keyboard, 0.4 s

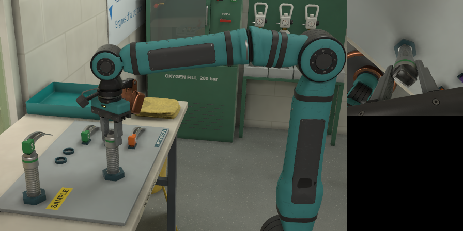R -167 570 1227, 1 100 0, -77 1 63, 39. Camera 701, 0 38 93, 100 -1 0

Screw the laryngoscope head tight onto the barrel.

> e4 x10
